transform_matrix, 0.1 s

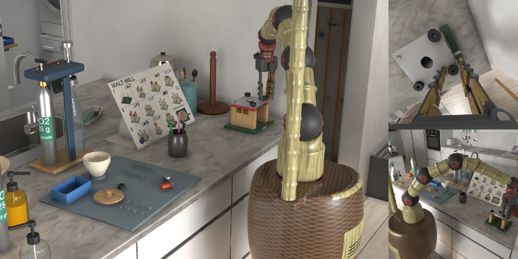R 500 -560 144, -1 0 -100, -39 -92 0, 35. Base. Camera -794 1714 990, 56 -75 -36, -80 -60 0
matrix: 0.923 -0.386 -0.006 0.500 -0.386 -0.923 0.001 -0.560 -0.006 0.001 -1.000 0.144; gripper: 0.035
base: 0.000 0.000 0.000

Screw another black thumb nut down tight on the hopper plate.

matrix: 0.997 0.072 -0.004 0.500 0.072 -0.997 0.003 -0.560 -0.004 -0.003 -1.000 0.144
